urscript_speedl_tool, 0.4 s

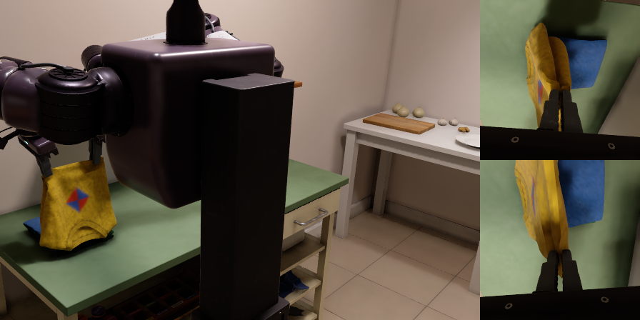R -388 461 1286, -13 98 18, -72 -22 66, 6. L -485 463 1181, 3 94 34, -74 -21 64, 3. Base. Camera 1492, 1 33 94, 100 -4 0

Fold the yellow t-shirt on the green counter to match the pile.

speedl(in_tool([-0.008, -0.057, -0.064, 0.11, 0.14, 0.01]), a=5) # right
rq_move(244) # right
speedl(in_tool([-0.018, -0.054, -0.063, 0.09, 0.04, -0.02]), a=5) # left
rq_move(255) # left
set_base([0.000, 0.000, 0.000])
